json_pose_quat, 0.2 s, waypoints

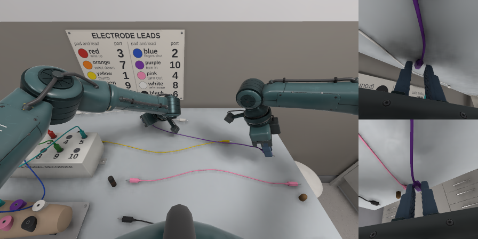R 421 -275 74, -19 -45 -87, 93 -36 -1, 13. L 627 137 22, 51 53 -68, -71 70 2, 22. Base. Head 0 42. Camera 113 0 481, 74 0 -67, 0 -100 0
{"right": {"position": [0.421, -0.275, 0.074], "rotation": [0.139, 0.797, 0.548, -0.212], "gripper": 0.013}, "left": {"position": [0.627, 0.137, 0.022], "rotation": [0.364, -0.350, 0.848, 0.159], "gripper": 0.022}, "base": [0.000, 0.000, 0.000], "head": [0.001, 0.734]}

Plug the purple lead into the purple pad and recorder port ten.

{"right": {"gripper": 0.000}, "left": {"position": [0.630, 0.140, 0.015], "rotation": [0.365, -0.349, 0.848, 0.158]}}
